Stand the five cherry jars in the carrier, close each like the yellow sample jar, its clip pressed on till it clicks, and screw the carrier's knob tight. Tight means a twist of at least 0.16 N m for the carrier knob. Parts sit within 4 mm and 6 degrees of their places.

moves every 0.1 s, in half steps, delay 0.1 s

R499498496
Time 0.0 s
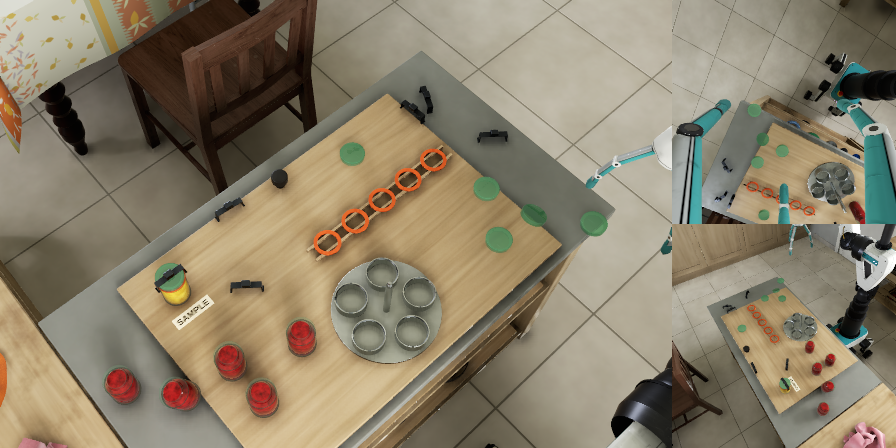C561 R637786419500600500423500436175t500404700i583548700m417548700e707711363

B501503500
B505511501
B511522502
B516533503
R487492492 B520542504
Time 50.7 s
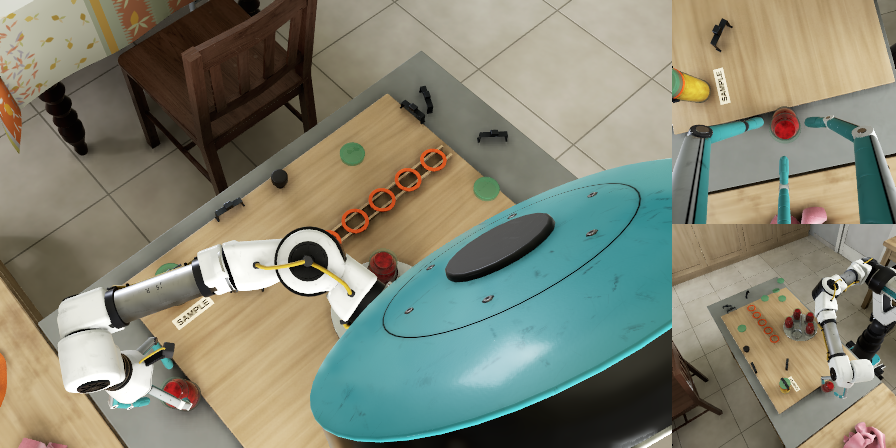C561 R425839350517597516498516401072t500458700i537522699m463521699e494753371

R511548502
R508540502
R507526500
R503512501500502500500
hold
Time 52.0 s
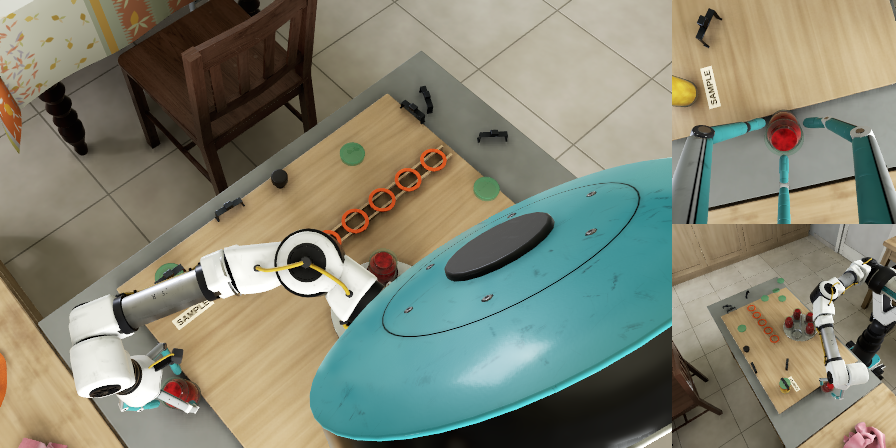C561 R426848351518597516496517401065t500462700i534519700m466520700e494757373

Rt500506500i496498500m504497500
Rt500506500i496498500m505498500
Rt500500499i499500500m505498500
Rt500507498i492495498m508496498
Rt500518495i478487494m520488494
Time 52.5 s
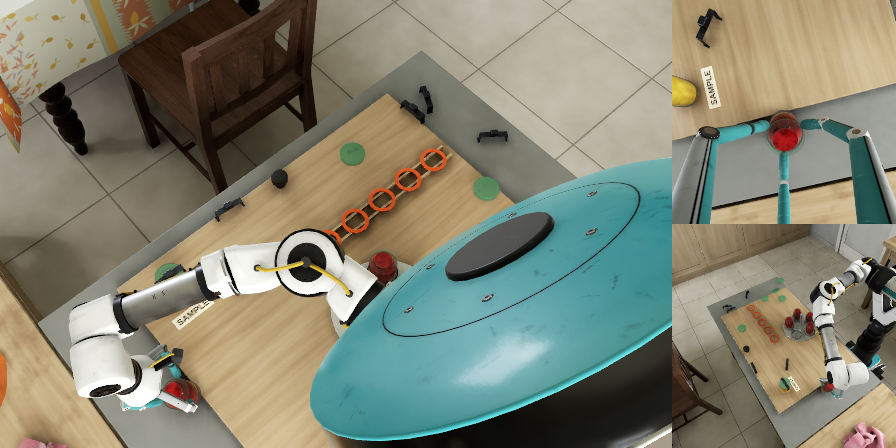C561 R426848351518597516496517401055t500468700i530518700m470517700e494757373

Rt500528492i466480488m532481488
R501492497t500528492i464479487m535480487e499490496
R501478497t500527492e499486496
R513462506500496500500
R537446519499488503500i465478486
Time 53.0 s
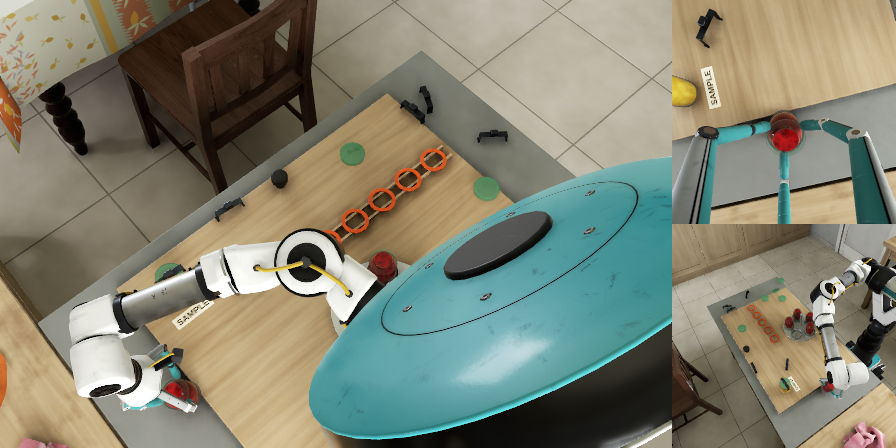C561 R426848351518597516496517401051t500470698i529518699m472517699e494756373

R563440537496480505500
R588444552494474506500
R606456561493472504500
R615466567493470504500
R616474569491470504500
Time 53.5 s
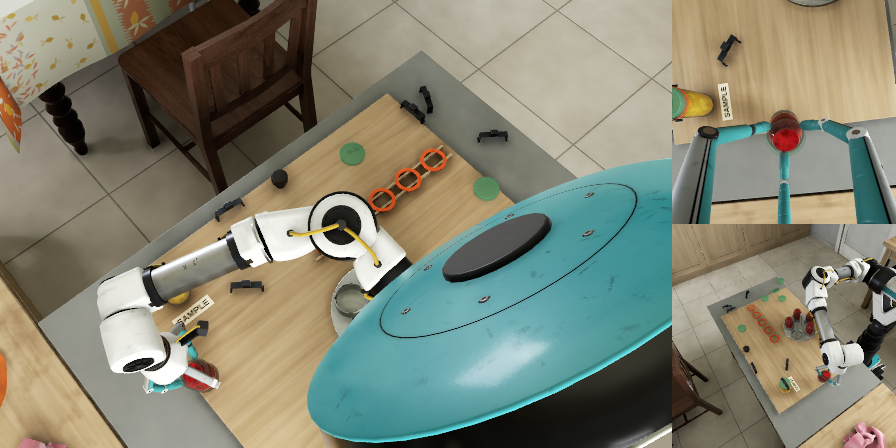C561 R439838359513598516509515401051t500470698i529518699m472517699e509747385

R617478571491470504500
R617484571492470503500
R616486569492470503500e648500562
R616486569492470503500
R616488569492470503500
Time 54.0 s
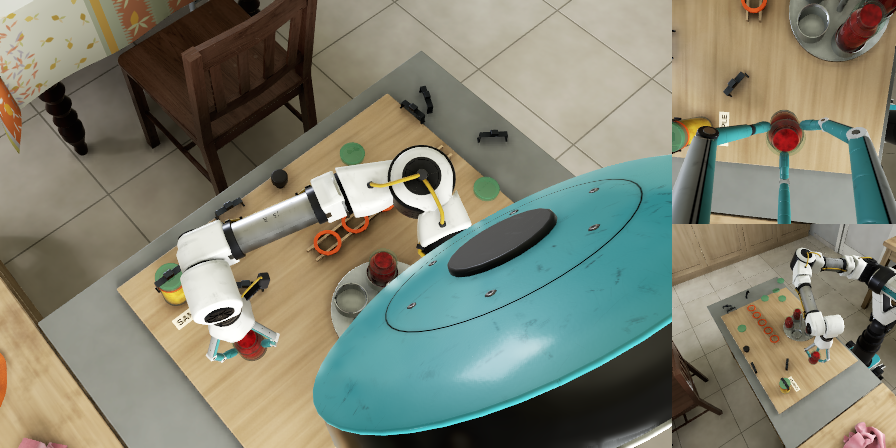C561 R463834374506599512530509405051t500470698i529518699m472517699e538745402

R617492571491470501500
R617494571491470501500
R617496571491470501500
R616500569491470501500e656534504
R612504567493470500500
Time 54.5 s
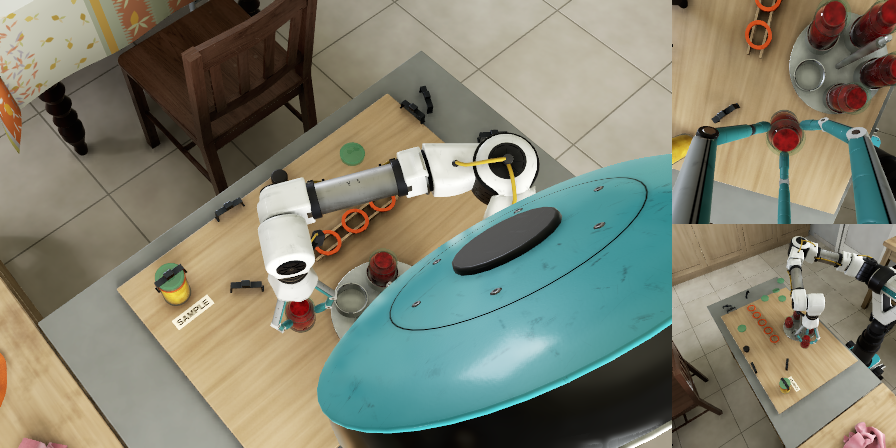C561 R487833389501600506549505413051t500470698i529517699m472517699e571750409

R606508564493472500500
R588510552493476500500
R564512539494482499500
R539508522497488499500
R518504509
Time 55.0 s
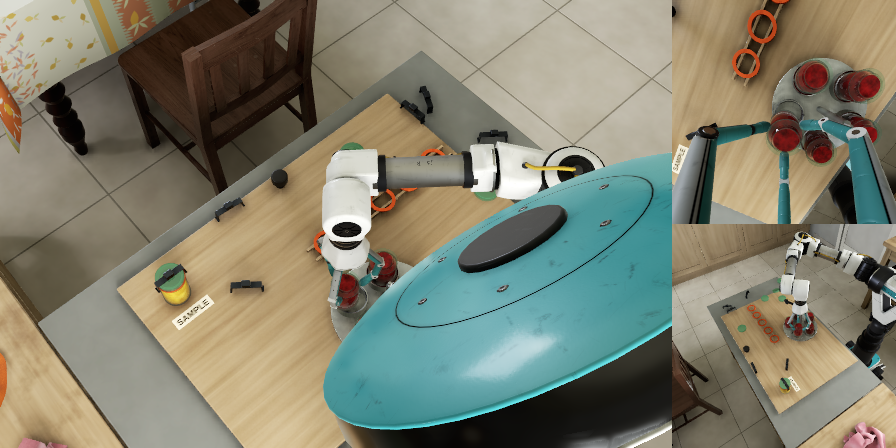C561 R507836401499600500565501424051t500470698i529517699m472517699e596757407

hold
R502496499
hold
hold
hold
hold
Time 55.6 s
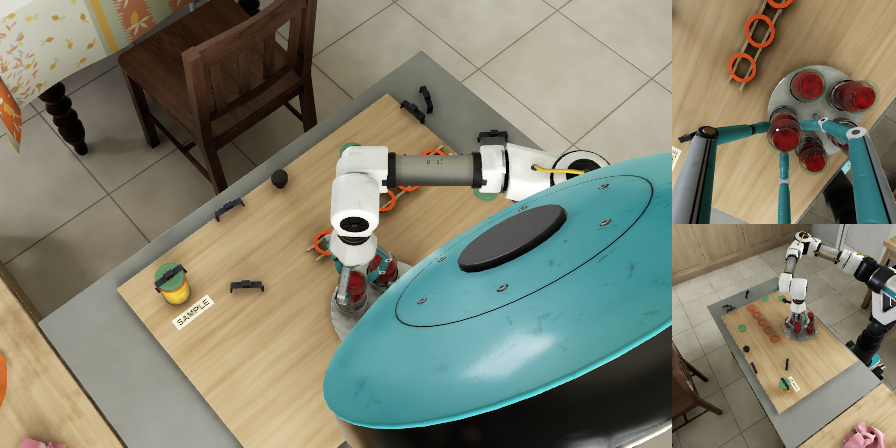C561 R510836403500600500567500426051t500470698i529517699m472517699e598758406

Rt500525493i464478486m535480486
R501498497
R498506497
R496516498
R494528499
R497536499
R499536498
R501530497e498510501
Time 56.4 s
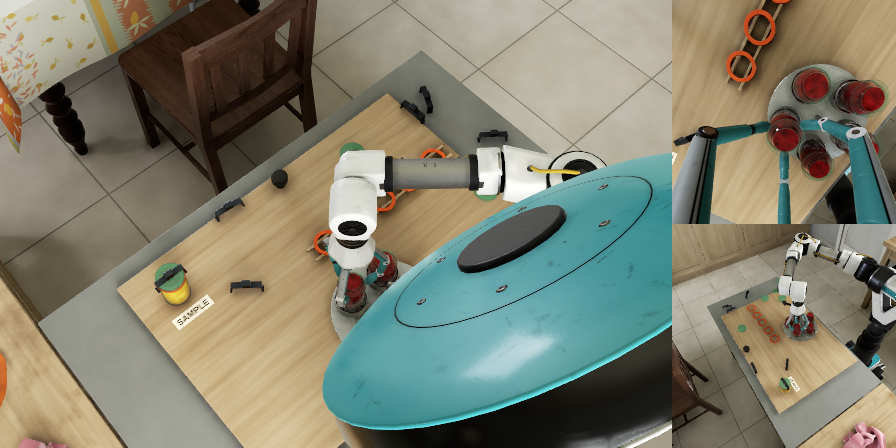C561 R509841403500600500567500426051t500470698i529517699m472517699e597760407

R499520498e500502500
hold
hold
hold
hold
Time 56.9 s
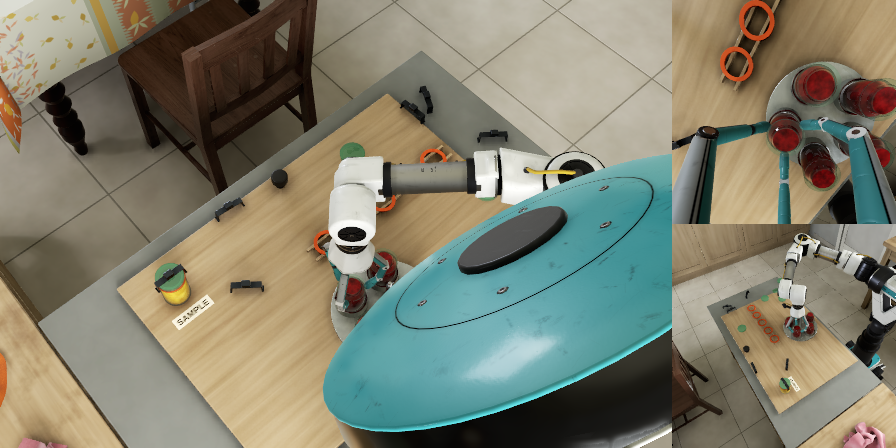C561 R509845403500600500567500426051t500470698i529517699m472517699e597760407

Rt500513497i481489495m518489495
Rt500499500i500500501m500500501
R499494498i501500500m499500500
R499490498t500499500i501500500m499500500
R501480497t500499500i501501500m499500500
R500468500t500498500i502501500m499501500
R495450511500506500500t500491500i507503499m494504499
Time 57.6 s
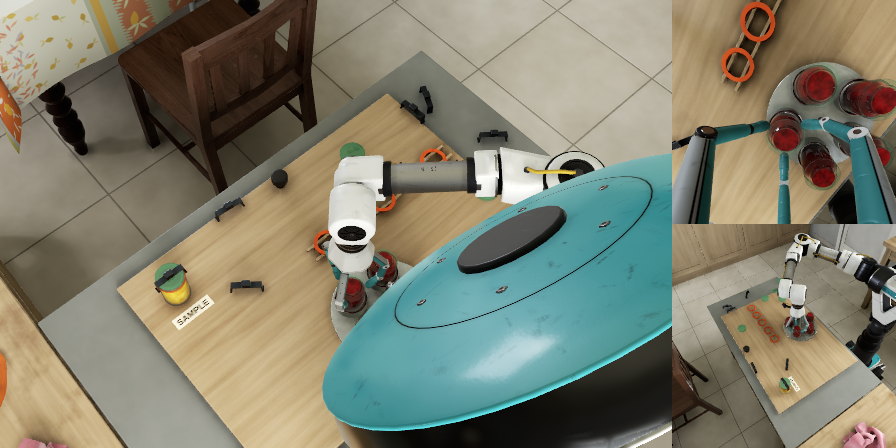C561 R509844403500600500567500426057t500468699i531519700m469518700e597760407

R490438528500512500500t500491501i506503500m494504500
R477442556500522500500i503501500m496502500
R469460583500528500500
R462486602500534500500t500499500
R461508608502534499500e450498512
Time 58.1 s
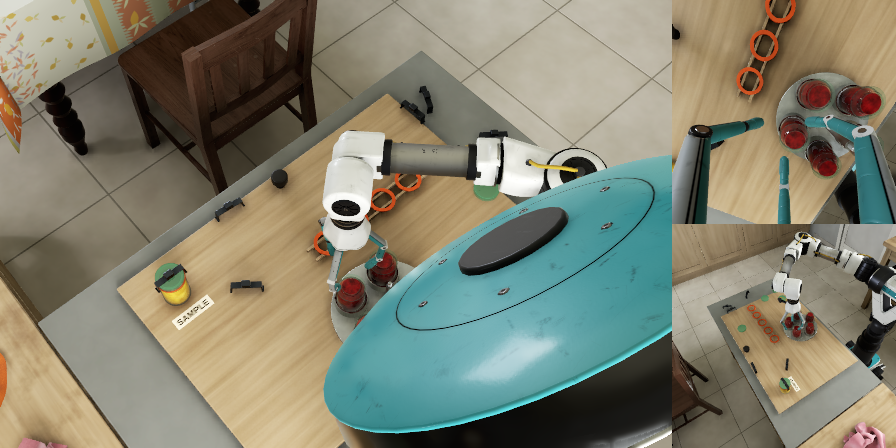C561 R506834411500600500559500419072t500458700i537521699m463522699e595757407

R462534602502536499500
R466554593502536499500
R472572574503534501500
R479580555503532501500
R489570534503524501500
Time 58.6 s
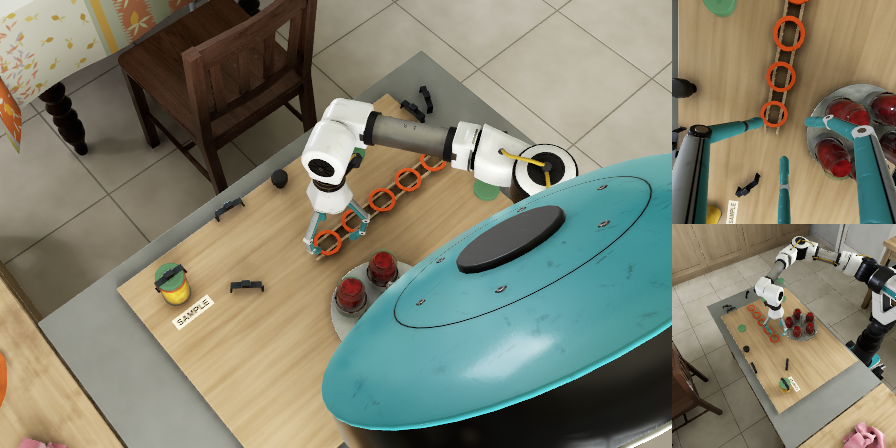C561 R499842432501600499537499407072t500458700i537521699m463521699e584759410

R495552518503518501500
R499530506
hold
hold
hold
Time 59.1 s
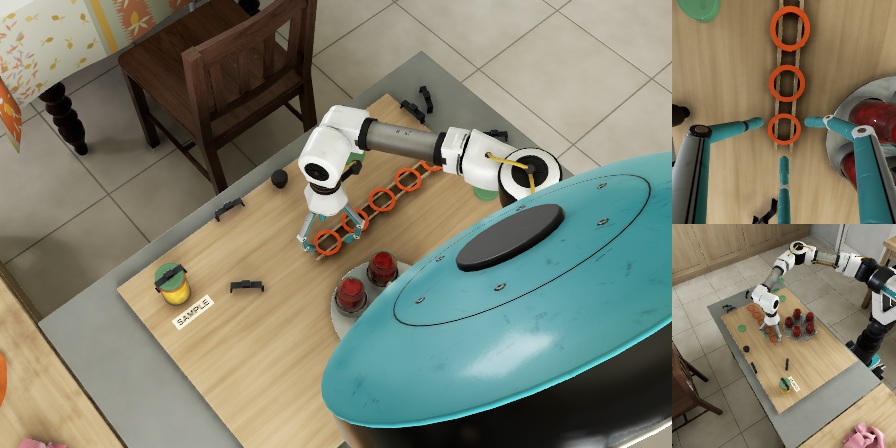C561 R497853437500600500525500403072t500458700i537521699m463521699e581763411

hold
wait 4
R498494497
hold
hold
hold
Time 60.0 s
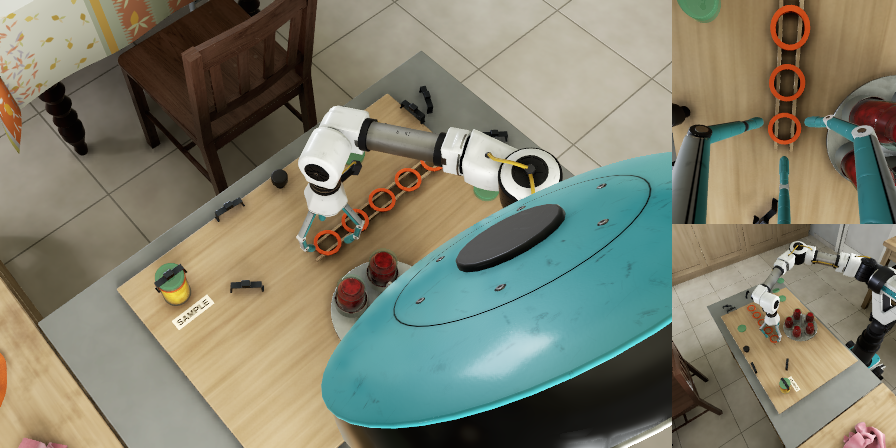C561 R497852437500600500525500403072t500458700i537521699m463521699e581763411

hold
R499512496
R499528496
R499540496
R499542496
R499530496
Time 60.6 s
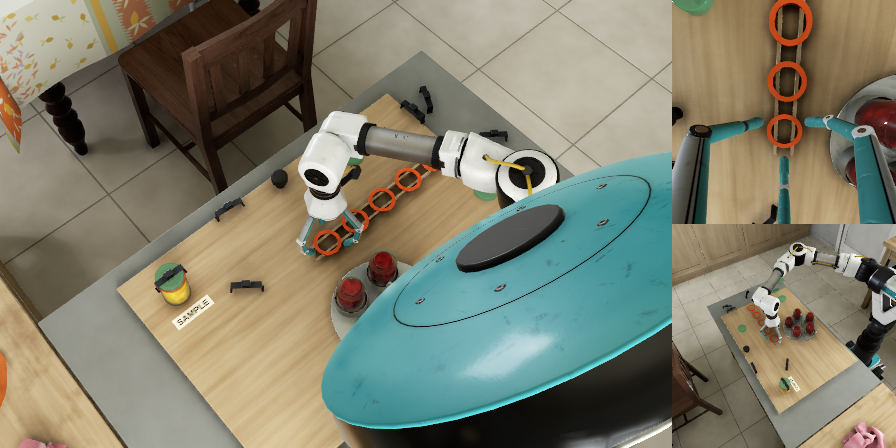C561 R497857437500600500525500403072t500458700i537521699m463521699e580765411

hold
hold
hold
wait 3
Rt500505500i496498500m504497500
hold
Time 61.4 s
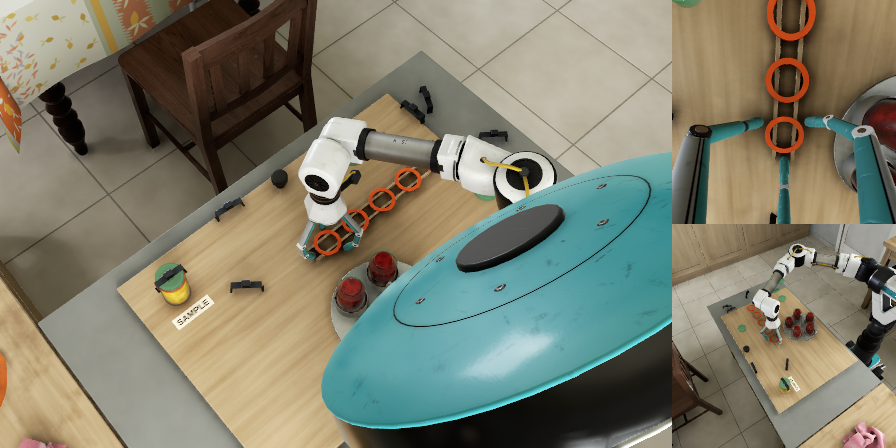C561 R497860436500600500525500403072t500458700i537521699m464521699e580767411

Rt500505500i496498500m504497500
Rt500501500m502499500
Rt500502500i498499500m502499500
Ri498499500m502499500
R501490497
R501480497t500502500i498499500m502499500
R506458494500494500500e512484497
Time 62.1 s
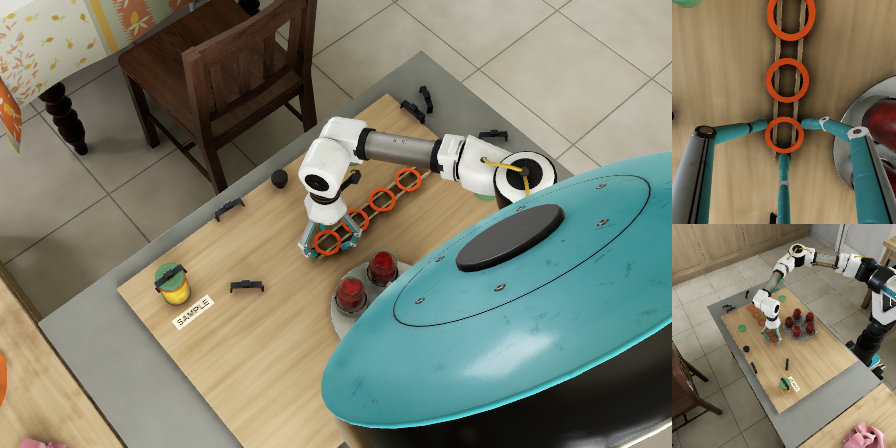C561 R497860436500600500525500403059t500464700i531518700m469518700e580767411

R514434488500486500500e523474494
R527414479500478500500e539466490
R542402469500472500500
R557402459500468500500
R570408450500468500500
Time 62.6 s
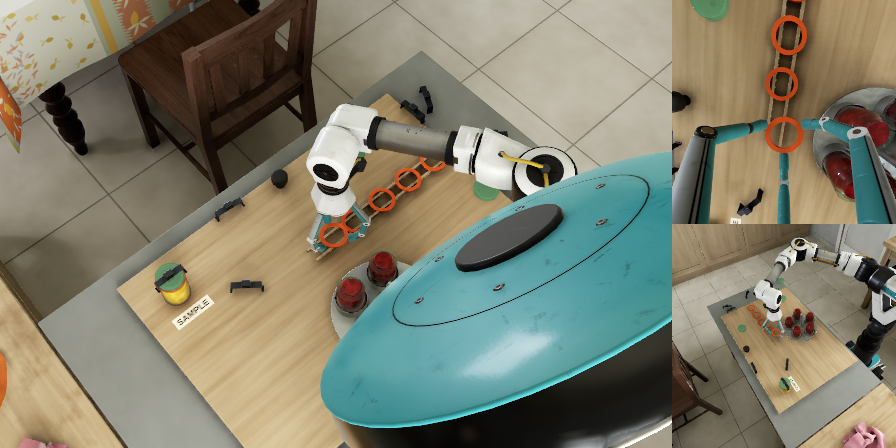C561 R502845433500600500537500407057t500465700i531518700m470517700e586761410

R580422444499466498500
R589436438499466498500
R588462437499468498500
R583496440499470498500
R565522454499474498500
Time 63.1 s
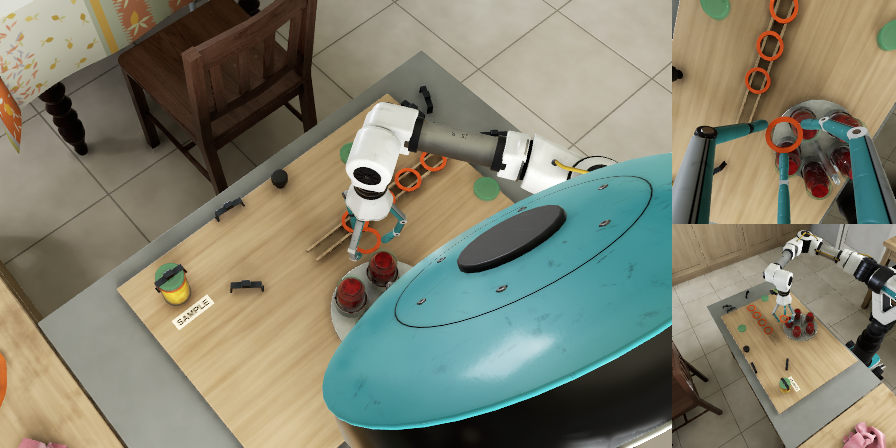C561 R518832422499600501558501419057t500466700i531518700m470517700e604759404

R542532469499480498500
R521526481
R508516490499494498500
hold
hold
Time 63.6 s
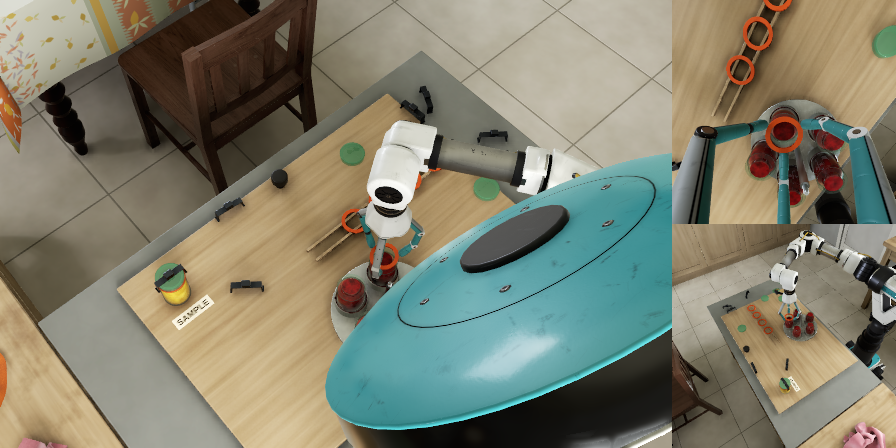C561 R526837417500600500567500426057t500466700i531518700m470517700e613764401

hold
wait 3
R499506498
R498516497e504500499
R498522497
R499522496
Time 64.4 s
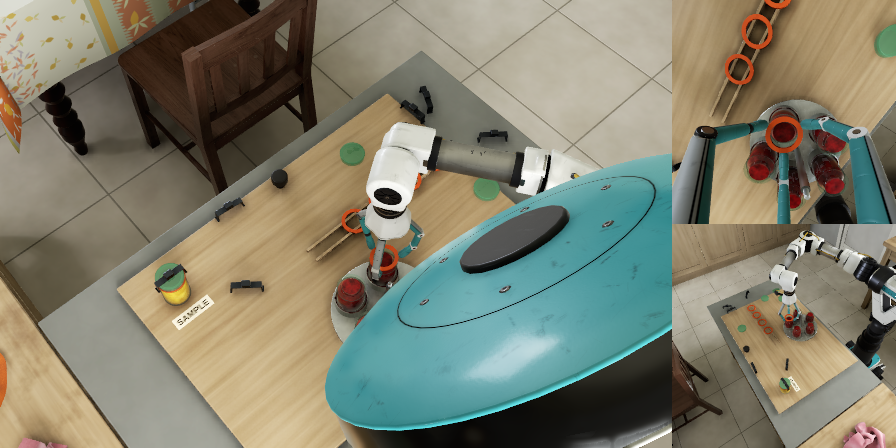C561 R526839417500600500567500426057t500466700i531518700m470517700e613764401

R501516497
hold
hold
hold
hold
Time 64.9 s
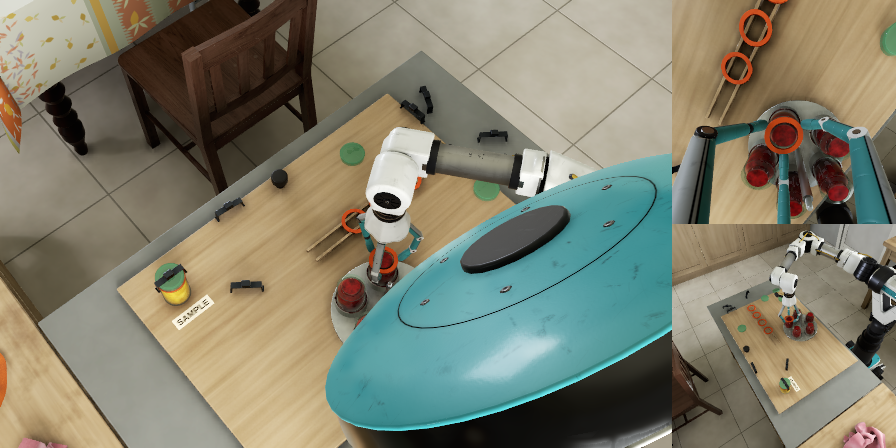C561 R526842417500600500567500426057t500466700i531518700m470517700e613764401

hold
Ri499500500m501500500
Rt500499500i501501500m499501500
Rt500498500i502501500m498501500
Rt500497500i503501500m497501500
Rt500494500i504502500m496502500
Rm496503500
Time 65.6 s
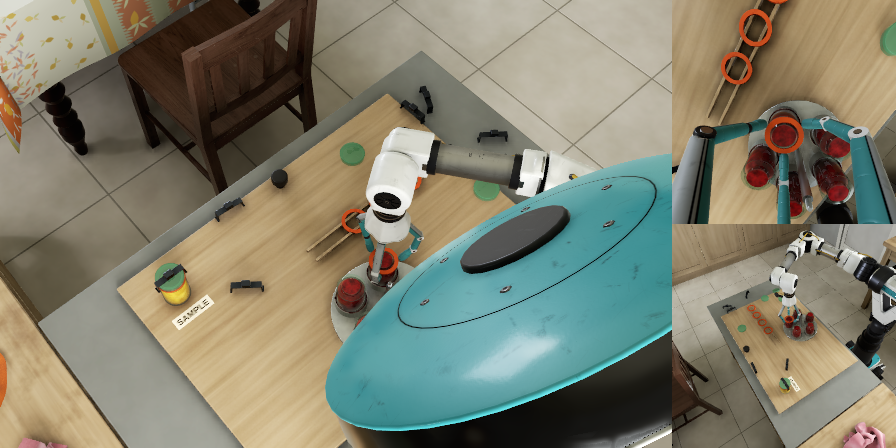C561 R526842417500600500567500426061t500464700i532519700m468518700e613764401

Rm497502500
hold
hold
R498494497
R499492496
R499488496
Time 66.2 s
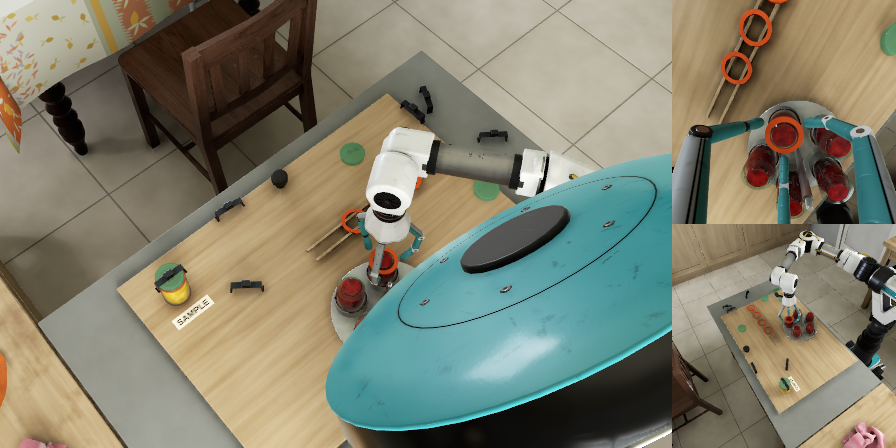C561 R525842417500600500567500426069t500459700i535520700m464521700e613764401

R501486497
R499482498
R499480498
R499482498
R501488497
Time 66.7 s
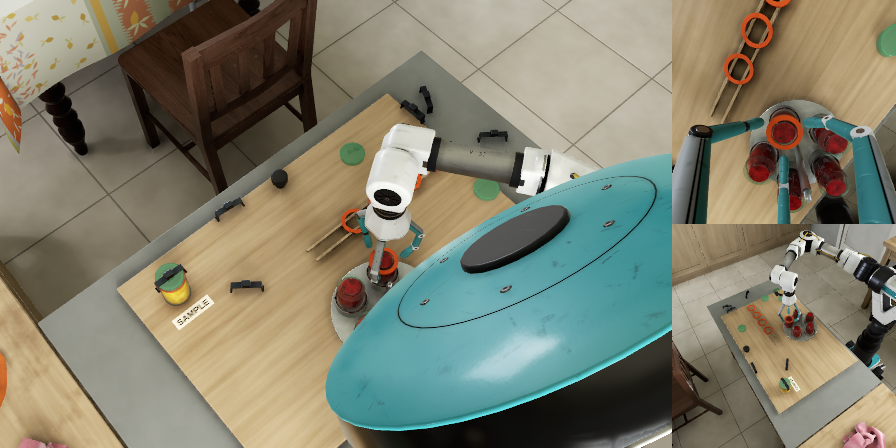C561 R525839417500600500567500426069t500459700i535520700m464521700e613763401

hold
hold
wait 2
R498486501500502500500t500499500i502501500m499501500
R494474509500508500500
R485466534500516500500
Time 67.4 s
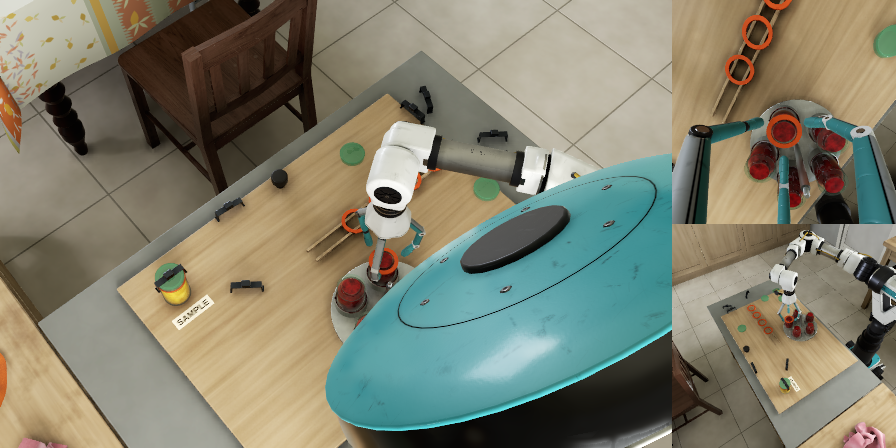C561 R525838417500600500566500425071t500458700i536521700m464521700e613763401

R472468562500524500500
R461486589500532500500e450484522
R455510605500536500500e436488523
R454534608503538501500
R456554604503538501500
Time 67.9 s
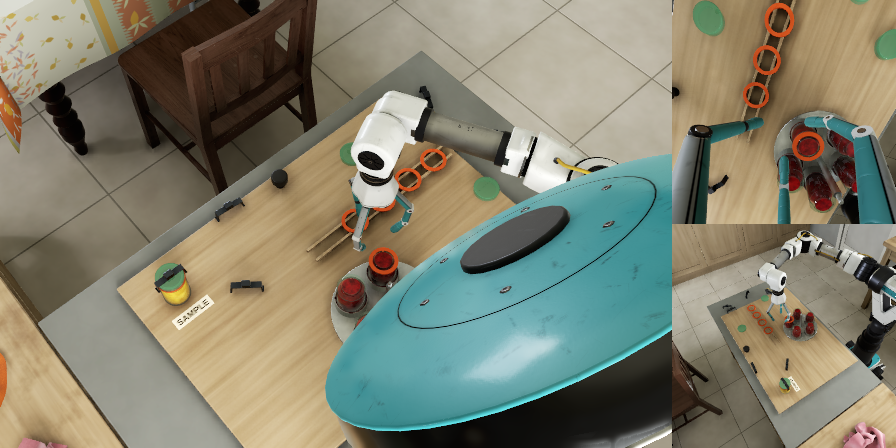C561 R519835433500600499550499414072t500458700i537521700m464521700e605760404

R464570589503538501500
R470578571503536501500
R481570547503528501500
R490552524503518501500
R497530509503510501500
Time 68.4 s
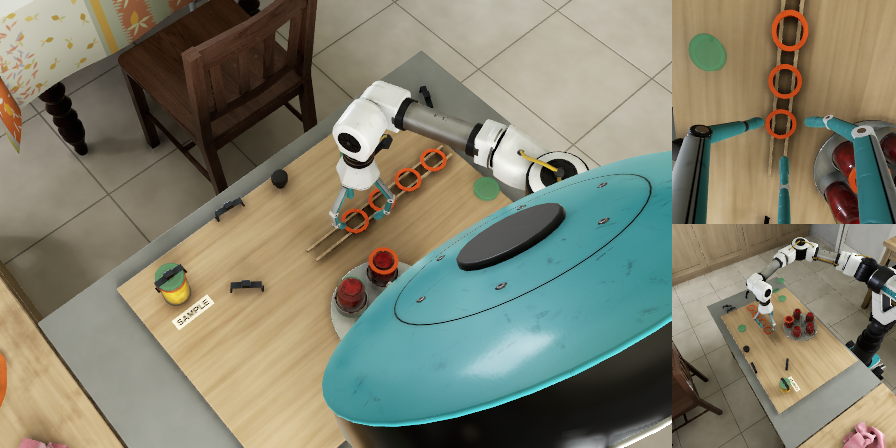C561 R512850449500600499528499404072t500458700i537521700m464521700e592763409

R498512501
hold
hold
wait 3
R499512496
R499526496
